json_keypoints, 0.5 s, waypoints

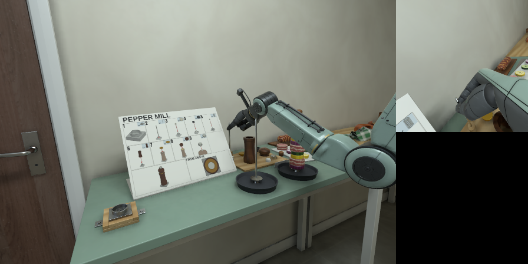R 624 -408 166, 80 -18 -57, -22 -98 0, 0, tips 19 47 148, 22 66 151, 8 52 83, -13 49 74. Base. Camera 404 488 325, 40 -90 -19, -92 -39 -6
{"arm": {"points": [527.9, -386.3, 234.3, 626.2, -397.8, 165.7, 621.8, -417.3, 165.6], "thumb": [19.0, 47.1, 148.3], "index": [21.9, 65.7, 150.5], "middle": [8.0, 52.0, 83.1], "ring": [-13.5, 48.9, 73.7]}, "base": [0.0, 0.0, 0.000]}

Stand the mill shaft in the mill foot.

{"arm": {"points": [529.8, -392.6, 241.5, 627.7, -401.4, 171.9, 623.5, -421.0, 171.4], "thumb": [21.3, 63.4, 142.6], "index": [24.8, 48.7, 144.5], "middle": [8.1, 52.2, 76.7], "ring": [-13.5, 50.2, 68.8]}, "base": [0.4, 0.0, 0.000]}
